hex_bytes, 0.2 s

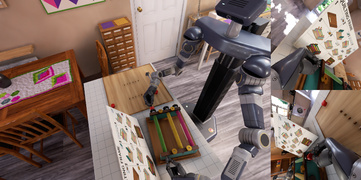R 28 767 521, 18 -3 -98, -80 57 -17, 1, tips 15 40 122, 26 56 127, 4 56 125, -10 42 57, -22 41 52. L 94 766 169, -41 12 90, 81 -41 43, 0, tips 16 -47 122, 25 -53 126, 5 -46 123, -10 -41 58, -21 -41 53. Base. Camera 1715, -8 76 65, 99 10 0

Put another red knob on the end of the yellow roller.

87677D7037A96E47AA88E7FA79F80280286D7FC80986E8017FD7FE8417F97F283A800800800800800800FFF8008008008008008007FF7F3805800800800800800800800800800
